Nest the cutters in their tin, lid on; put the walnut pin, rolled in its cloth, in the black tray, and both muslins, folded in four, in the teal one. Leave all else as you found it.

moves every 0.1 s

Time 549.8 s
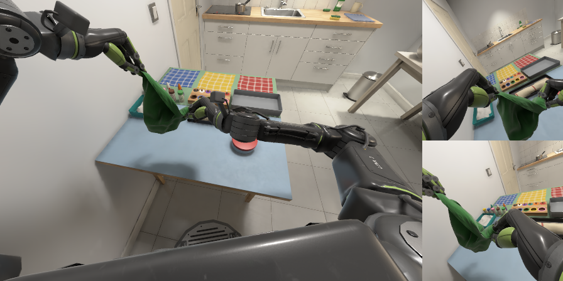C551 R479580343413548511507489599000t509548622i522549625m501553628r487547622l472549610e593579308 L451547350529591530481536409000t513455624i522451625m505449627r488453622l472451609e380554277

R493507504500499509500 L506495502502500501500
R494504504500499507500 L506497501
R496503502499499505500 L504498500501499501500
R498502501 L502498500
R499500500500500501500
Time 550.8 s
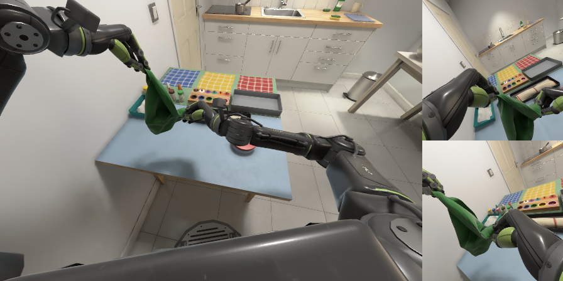C551 R475584346407535508506491599000t508548622i522549625m501553628r487547622l472549610e591586305 L453545351527591532481538409000t513455624i522451625m505449627r488453622l472451609e382553279

Rt508504497i499503500m503502497r499512501l498511501
Rt507479502i500520501m502515498r499522502l499523501
Rt506471503i500523501m502518499r500523500l501521500
Rt507467503i499522499m503517498
Rt501484501i499512499m502510499r501508498l502508499
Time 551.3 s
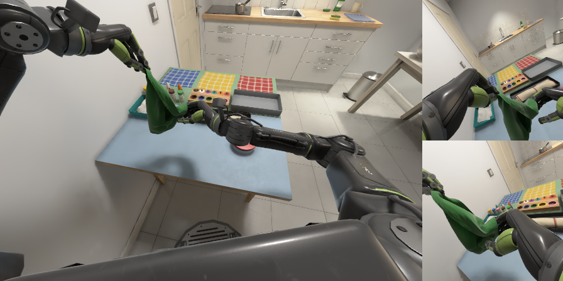C551 R475584346407535508506491599032t515523624i522570626m503571626r487571622l472572610e591586305 L453545351527591532481538409000t513455624i522451625m505449627r488453622l472451609e382553279

Rt500496500i499504500l501505499
hold
Ri500499500m499500500
hold
hold
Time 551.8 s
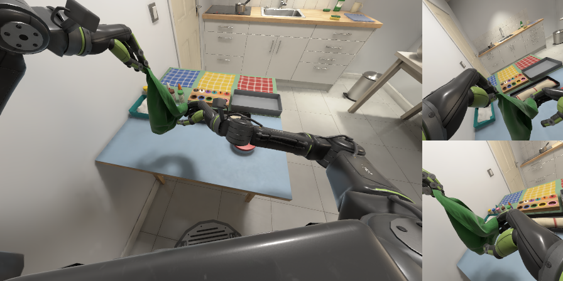C551 R475584346407535508506491599041t515519624i521574625m504575625r488575621l473577609e591586305 L453545351527591532481538409000t513455624i522451625m505449627r488453622l472451609e382553279

hold
hold
hold
hold
hold
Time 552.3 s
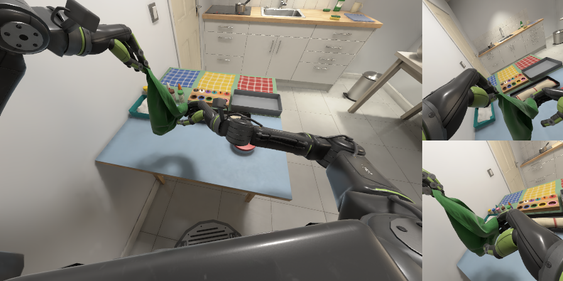C551 R475584346407535508506491599040t515519624i521574625m504575625r488575621l473577609e591586305 L453545351527591532481538409000t513455624i522451625m505449627r488453622l472451609e382553279

R502499499
R503500498
R506500498
R509501497
R511501496500500501500
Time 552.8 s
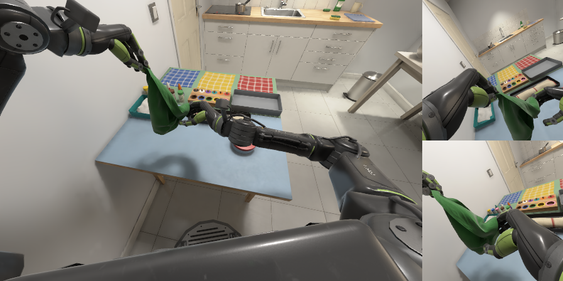C551 R477584346407535508506491599040t515519624i521574625m504575625r488575621l473577609e594586304 L453545351528591532481538409000t513455624i522451625m505449627r488453622l472451609e382553279

R514502496e513496492
R517504496
R518505496
R518508496499501500500
R518511496497502501500
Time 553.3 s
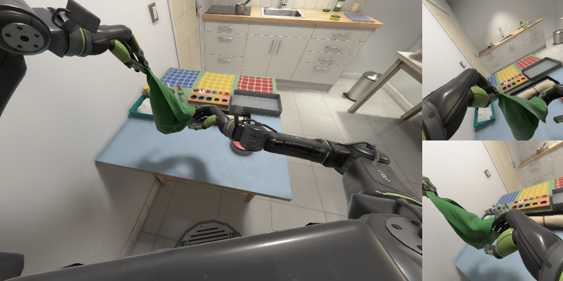C551 R486588344407534509507492599040t515519624i521574625m504575625r488575621l473577609e602585297 L453546351527591532481538409000t513455624i522451625m505449627r488453622l472451609e382553279

R515512496496502502500
R512512496496502502500
R510510497497502502500
R508508497498502502500
R506506498498501501500
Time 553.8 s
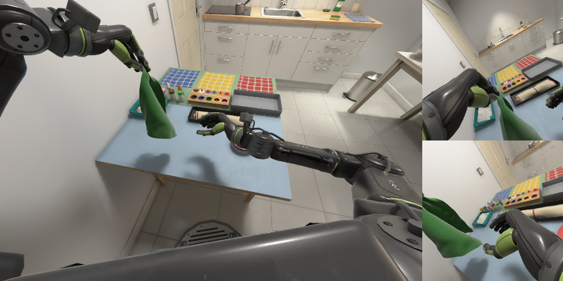C551 R492593343406532510510498599040t515519624i521574625m504575625r488575621l473577609e607588291 L453546352527591532481538409000t513455624i522451625m505449627r488453622l472451609e382553279

R504504499
hold
hold
R500499499
hold
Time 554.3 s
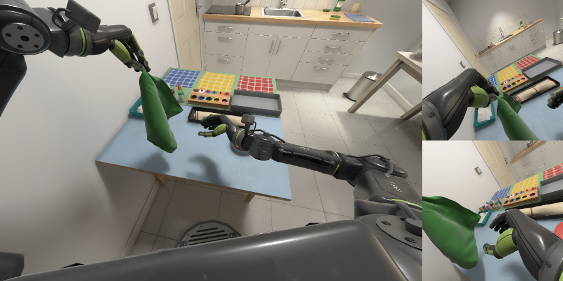C551 R493595342406532510511500599040t515519624i521574625m504575625r488575621l473577609e607588290 L453546352527591532481538409000t513455624i522451625m505449627r488453622l472451609e382553279

hold
hold
R499499499
hold
hold
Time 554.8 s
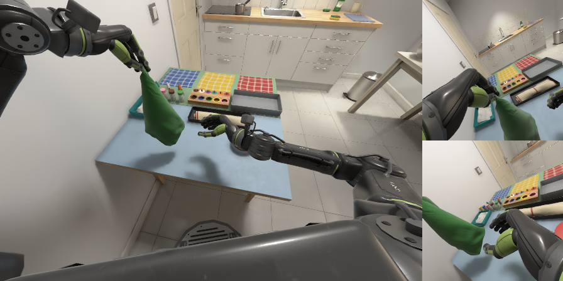C551 R493595342406532510511500599040t515519624i521574625m504575625r488575621l473577609e607588290 L453546352527591532481538409000t513455624i522451625m505449627r488453622l472451609e382553279

R501499499500501500500
hold
hold
R500499499
hold
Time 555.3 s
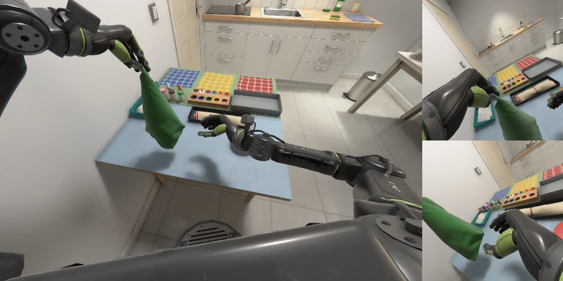C551 R493595342406531511511500599040t515519624i521574625m504575625r488575621l473577609e607588290 L453546352527591532481538409000t513455624i522451625m505449627r488453622l472451609e382553279

hold
hold
hold
hold
hold
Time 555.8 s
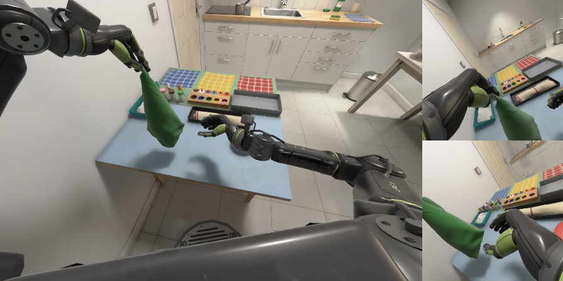C551 R493595342406532511511500599040t515519624i521574625m504575625r488575621l473577609e607588290 L453546352527591532481538409000t513455624i522451625m505449627r488453622l472451609e382553279

hold
hold
hold
hold
hold
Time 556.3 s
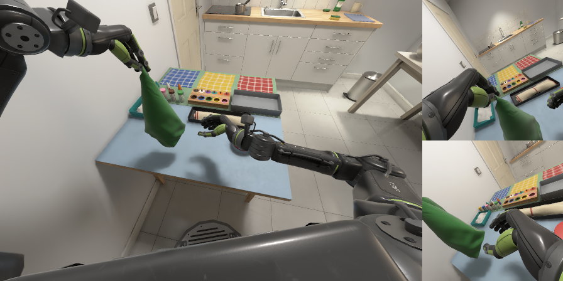C551 R493595342406532511511500599040t515519624i521574625m504575625r488575621l473577609e607588290 L453546352527591532481538409000t513455624i522451625m505449627r488453622l472451609e382553279

hold
hold
hold
hold
hold
